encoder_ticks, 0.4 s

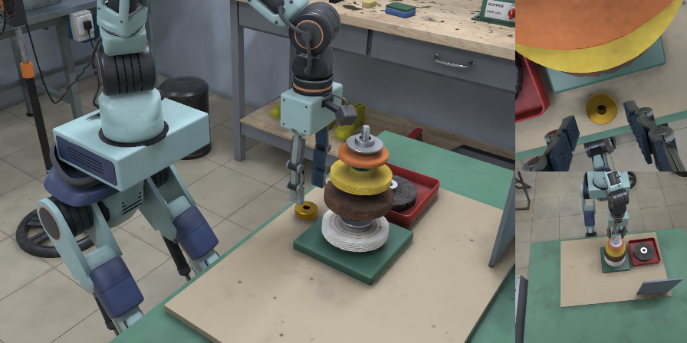R joints 32 20 42 110 -16 56 17, 467 25 83, 0 0 -100, 0 -100 0, 56. Torso joints 289. Base. Camera 922 -691 630, -53 67 -53, 78 62 0
2409,2279,2521,3297,1866,2680,2246,56,289,0,0,2048

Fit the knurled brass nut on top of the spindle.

2403,2291,2514,3303,1857,2665,2252,56,289,0,0,2048
